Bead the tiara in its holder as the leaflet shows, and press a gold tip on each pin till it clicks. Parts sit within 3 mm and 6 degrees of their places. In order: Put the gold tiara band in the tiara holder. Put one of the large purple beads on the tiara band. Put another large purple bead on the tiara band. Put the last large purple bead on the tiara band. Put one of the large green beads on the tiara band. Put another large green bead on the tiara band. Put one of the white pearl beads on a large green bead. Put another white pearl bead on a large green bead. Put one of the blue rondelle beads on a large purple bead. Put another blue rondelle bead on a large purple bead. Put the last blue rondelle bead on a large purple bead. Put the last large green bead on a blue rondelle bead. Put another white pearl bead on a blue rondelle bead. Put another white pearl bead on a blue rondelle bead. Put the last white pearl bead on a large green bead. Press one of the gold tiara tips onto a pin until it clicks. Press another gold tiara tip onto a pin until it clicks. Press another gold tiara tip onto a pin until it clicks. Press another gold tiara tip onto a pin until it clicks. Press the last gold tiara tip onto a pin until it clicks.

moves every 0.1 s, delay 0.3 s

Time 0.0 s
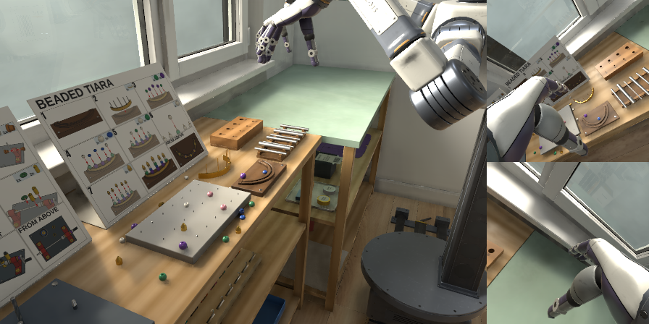C526 R525556594500600500411500545096t515488623i521606624m504606625r487607622l472604602e614512633 L524542467500600500589500455096t515512623i521394624m504394625r487393622l472396602e587548410

hold
R500498500 L500498500
R500492500e500492500 L500492500e500492500
R500483500e500483500 L500483500e500483500
R500475500e500476500 L500475500e500475500
R501470500e500473499 L501470500e499471500
R500472500e500474499 L500472500e499473500
R500474500e500476499 L500475500e500475500
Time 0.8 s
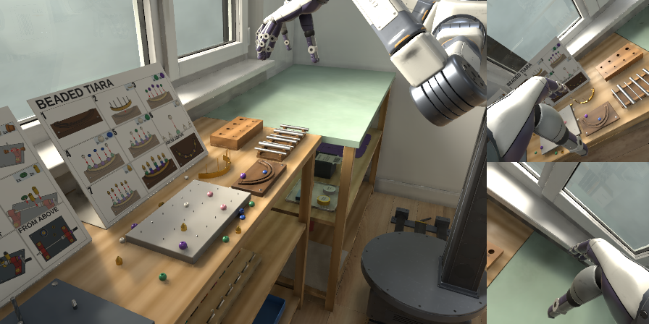C526 R525552594500600500411500545096t515488623i521606624m504606625r487607622l472604602e614507633 L524538467500600500589500455096t515512623i521394624m504394625r487393622l472396602e587542410

R499478500e500478500 L499478500e500478500
R500478500e500478500 L500478500e500478500
R500479500e500478500 L500479500e500479500
R500479500e500478500 L500479500e501479500
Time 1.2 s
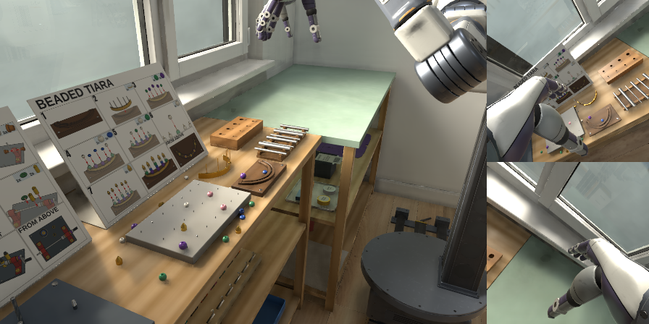C526 R525541594500600500411500545096t515488623i521606624m504606625r487607622l472604602e614497633 L524527467500600500589500455096t515512623i521394624m504394625r487393622l472396602e587532410

R500481500e500479501 L500481500e501481500
R500487500e499483501 L500487500e501486500
hold
hold
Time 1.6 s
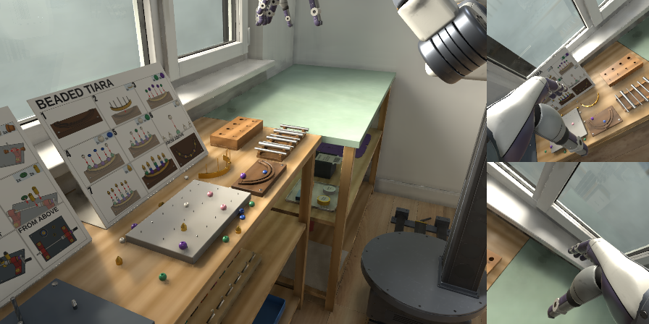C526 R525533594500600500411500545096t515488623i521606624m504606625r487607622l472604602e614489633 L524518467500600500589500455096t515512623i521394624m504394625r487393622l472396602e587523410

hold
hold
hold
hold
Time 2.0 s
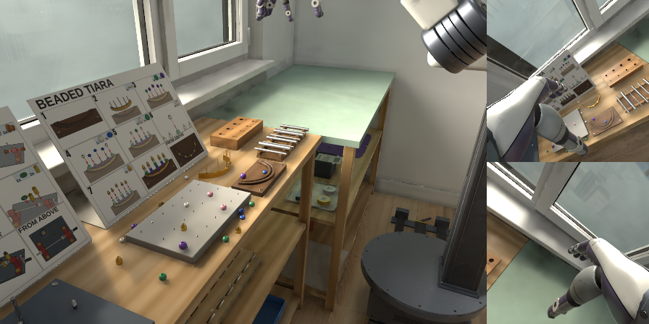C526 R525531594500600500411500545096t515488623i521606624m504606625r487607622l472604602e614487633 L524517467500600500589500455096t515512623i521394624m504394625r487393622l472396602e587522410

B500504500
B500513500
B500525500
B499537500
B499548500
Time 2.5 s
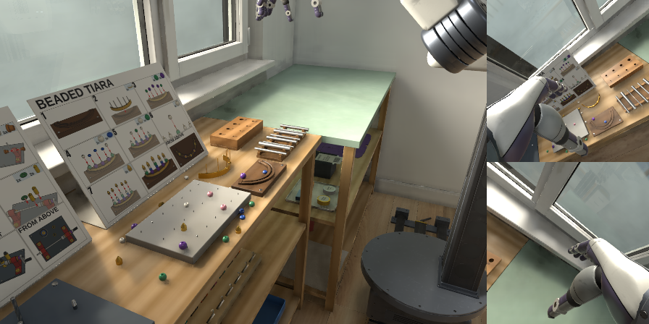C526 R525531594500600500411500545096t515488623i521606624m504606625r487607622l472604602e613487632 L524516467500600500589500455096t515512623i521394624m504394625r487393622l472396602e587522408

B499557500
B499563499
B499566499
B499569500
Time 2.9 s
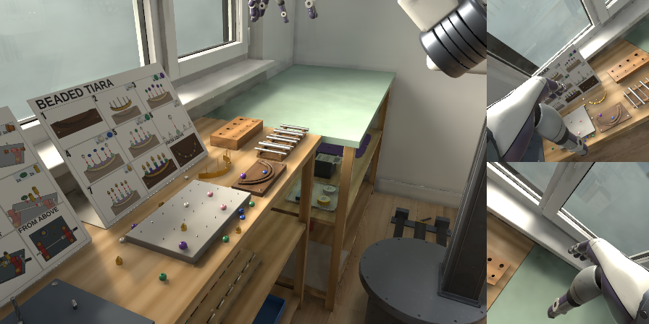C526 R519531582500600500411500545096t515488623i521606624m504606625r487607622l472604602e608487621 L519516455500600500589500455096t515512623i521394624m504394625r487393622l472396602e581522398

B499570500
B499569500
B499565499
B499560500
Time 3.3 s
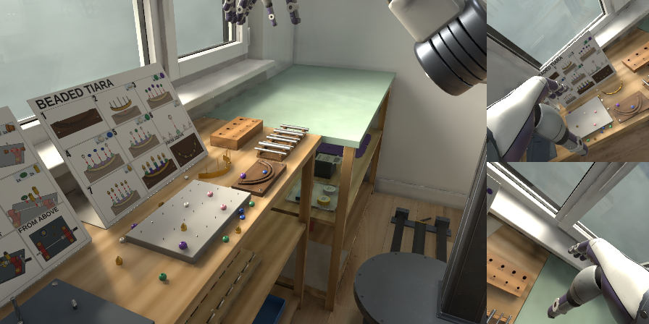C526 R506531555500600500411500545096t515488623i521606624m504606625r487607622l472604602e593487590 L505516427500600500589500455096t515512623i521394624m504394625r487393622l472396602e566522367

B499551500
B499543500
B500532499
B500522500
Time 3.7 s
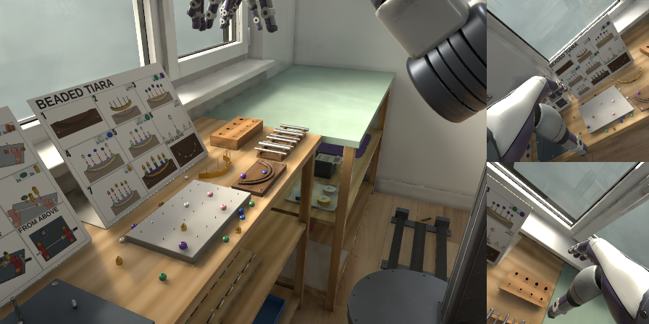C526 R494531530500600500411500545096t515488623i521606624m504606625r487607622l472604602e582487568 L493517403500600501589500455096t515512623i521394624m504394625r487393622l472396602e555522344

hold
hold
hold
hold
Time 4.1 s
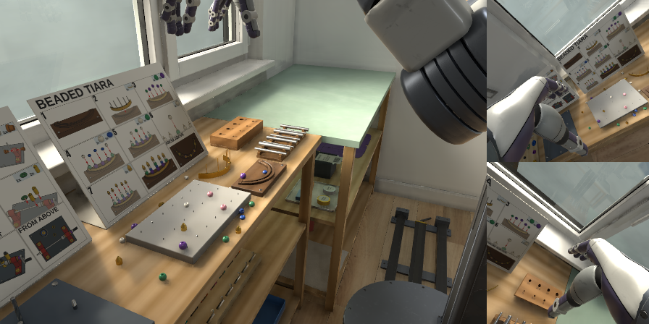C526 R489531520500600500411500546096t515488623i521606624m504606625r487607622l472604602e578487560 L488517393500600501589500455096t515512623i521394624m504394625r487393622l472396602e551522336

hold
hold
hold
hold
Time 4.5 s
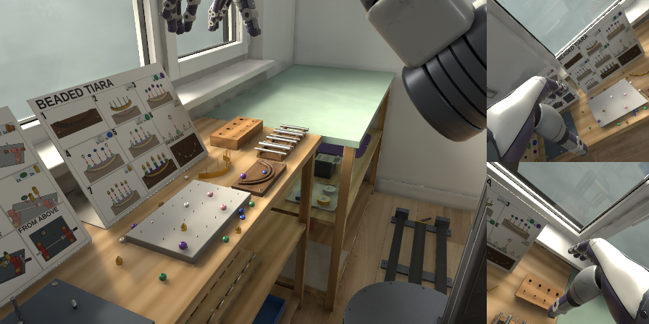C526 R489531521500600500411500546096t515488623i521606624m504606625r487607622l472604602e578487559 L488516394500600500589500455096t515512623i521394624m504394625r487393622l472396602e551522336

hold
R506500504 L500504506500501500500t500490501i500510501m500511500r500511500l500508504
R513500507 L499510512500502500500t500489501i500512501m500512500r500512500l500509505
R524500513 L499519523500504500500t500487501i500513501m500512500r500512500
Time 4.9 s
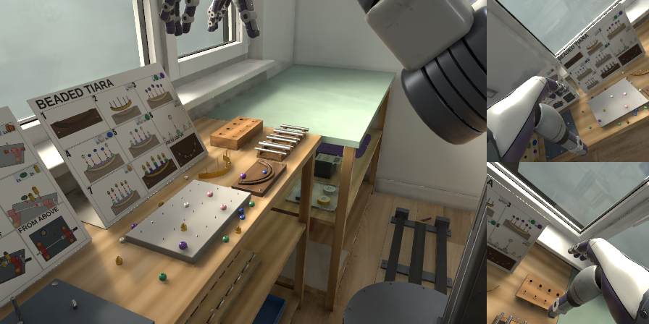C526 R489531520500600500411500545096t515488623i521606624m504606625r487607622l472604602e578487559 L488516393500600500589500455096t515512623i521394624m504394625r487393622l472396602e551522336

R533500519 L499524532500505500500t500488500i500511500m500512500r500512500l501507503
R542500524 L499531541500507500500t500488500i500511500m500512500r500512500l501509503
R548500527 L498534546500508500500t500488500i500510500m500512500r500512500l501510502
R551500528 L498537548500509500500t500488500i500511500m500512500r500512500l500513501
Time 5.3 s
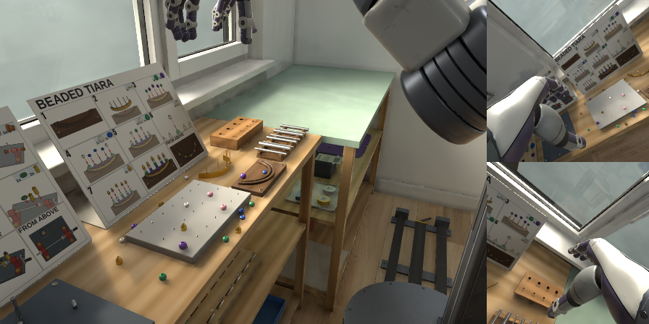C526 R493531522500600500411500545096t515488623i521606624m504606625r487607622l472604602e582486563 L488520397500600500588500453080t515501624i521407626m504405625r487405622l472404607e551522336

R551500528 L498537547500508500500t500490500i500512500m500512500r500512500l500511500
R551500528 L498538547501508500500t500491500i500512500m500512500r500512500l500510500
R551500528 L497537548501508501500t500491500i500506500m500505500r500505500l500510500
R551500529 L497537548501508501500t500496500i500505500m500505500r500505500l500504500e475452528
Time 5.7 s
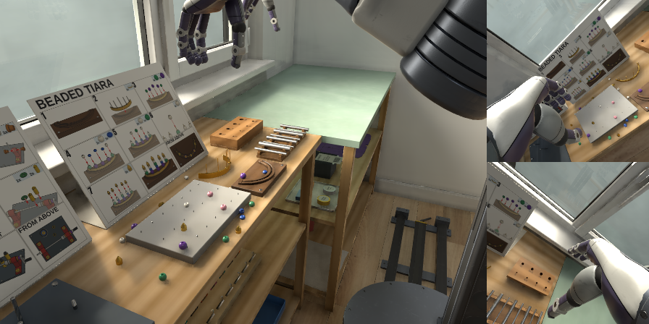C526 R513531534499600500411499546096t515488623i521606624m504606625r487607622l472604602e601487579 L487534416501600499582499443048t515485625i521422626m504422625r488422622l473419610e548510337

R550500528 L498537548501508500500t500497500l500504500e470458535
R551500529 L498538549501508500500t500498499i500503499m500502499e466466541
R550500528 L497537549501508500500t501490498i500507499m500503499e464473546
R551500528 L497537549501509501500t500497500i500502500m500501500e463483551
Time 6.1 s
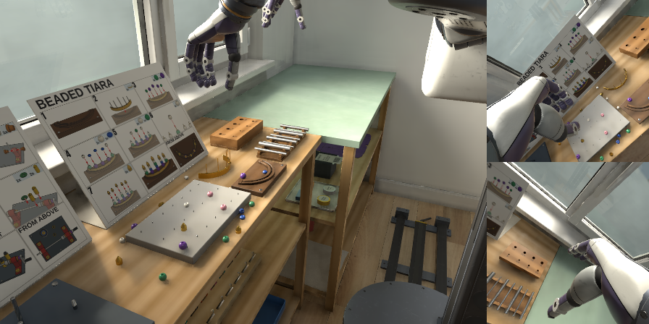C526 R533531544499600500411499545096t515488623i521606624m504606625r487607622l472604602e621490589 L486548434500600499576500435030t515476625i521431626m504431625r488431622l473429609e540491346

R550500527 L497537548501509501500t500493499i500504499m500502500e465492551
R546500526 L498538548501509501500t499503501i500497500m500499500e466500552
R540500522 L498539546500510500500m500499500e468508551
R529500517 L498543541500508500500
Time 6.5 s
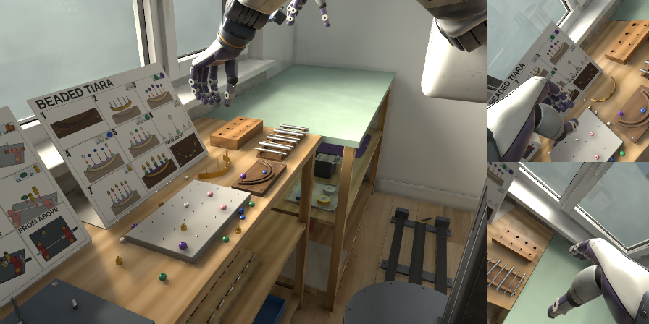C526 R552531555499600500411499545096t515488623i521606624m504606625r487607622l472604602e644496594 L485563453500600500568499427020t516470624i521436625m504434625r488433622l473430610e526483365

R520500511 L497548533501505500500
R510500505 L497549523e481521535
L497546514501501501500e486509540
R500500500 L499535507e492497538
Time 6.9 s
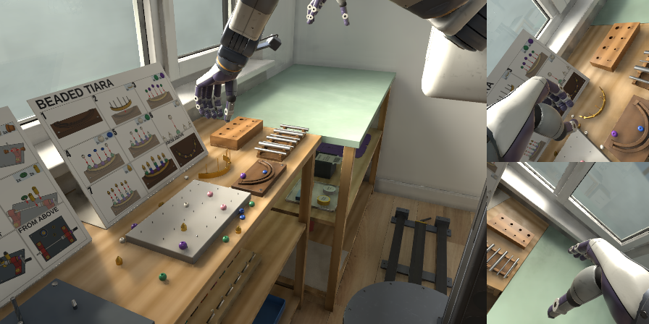C526 R567531563500600500411500545096t515488623i521606624m504606625r487607622l472604602e660502593 L484579469501600499559499419024t515472624i521434625m504433625r488433622l473430610e515488384

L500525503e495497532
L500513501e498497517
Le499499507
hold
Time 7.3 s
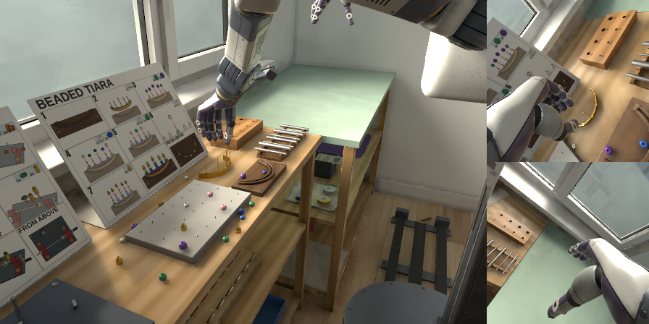C526 R568531564500600500411500545096t515488623i521606624m504606625r487607622l472604602e661503593 L484595474500600500558500418024t515473624i521434625m504433625r488433622l473430610e511489398

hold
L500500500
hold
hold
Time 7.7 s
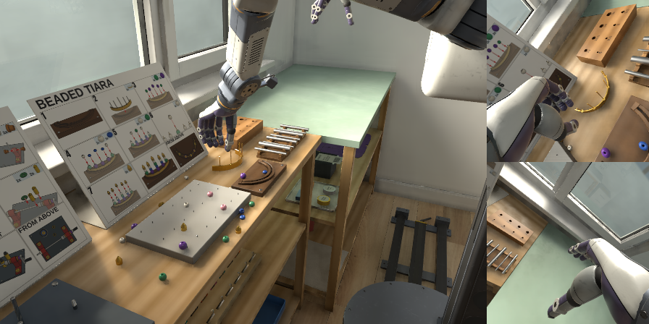C526 R568531564500600500411500545096t515488623i521606624m504606625r487607622l472604602e661503593 L484597474500600500558500418024t515473624i521434625m504433625r488433622l473430610e510489399

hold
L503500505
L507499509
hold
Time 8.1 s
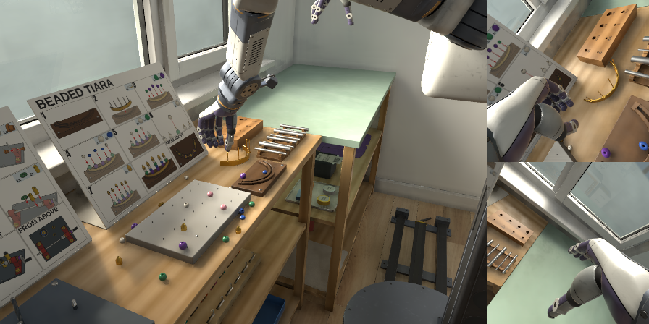C526 R568531564500600500411500545096t515488623i521606624m504606625r487607622l472604602e661503593 L484597474500600500558500418024t515473624i521434625m504433625r488433622l473430610e510489399

L503499503
hold
L500500500
hold
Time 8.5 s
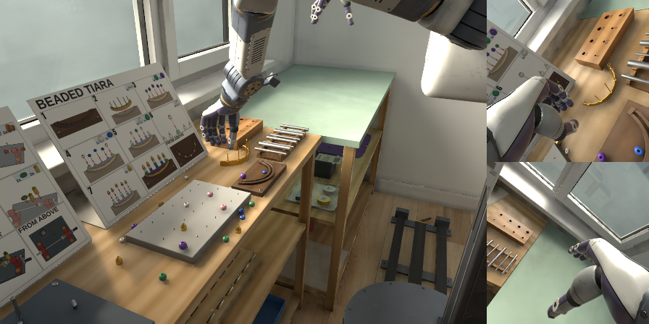C526 R568531564500600500411500545096t515488623i521606624m504606625r487607622l472604602e661503593 L486597477500600500558500418024t515473624i521434625m504433625r488433622l473430610e510489401

hold
hold
L500499500
L499497499500501501500
L497492498499503503500
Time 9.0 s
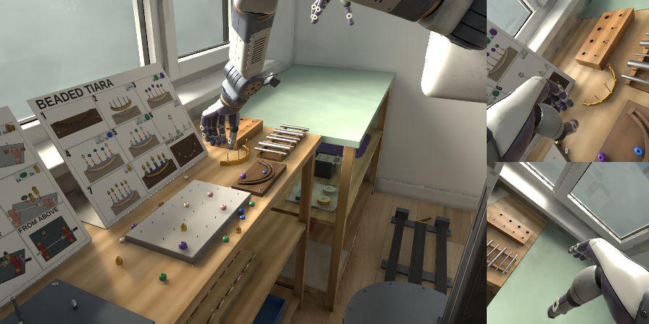C526 R568531564500600500411500545096t515488623i521606624m504606625r487607622l472604602e661503593 L486597477500600500558500418024t515473624i521434625m504433625r488433622l473430610e510489401

L494486497499505506500
L491479497498506509500
L488472495498507512500e507486486
L486466494497509515500e509485482
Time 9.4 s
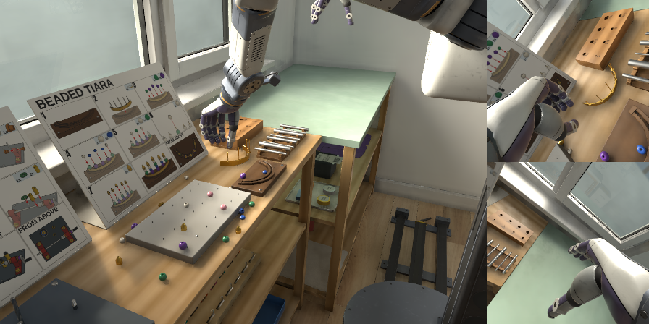C526 R568531564500600500411500545096t515488623i521606624m504606625r487607622l472604602e661503593 L485595476497600499556501417024t515473624i521434625m504433625r488433622l473430610e511488400

L486460492496511517500e511484478
L485453491494512520500e514480476
L485447489493513522500e517478474
L487442488493513525500e519480471
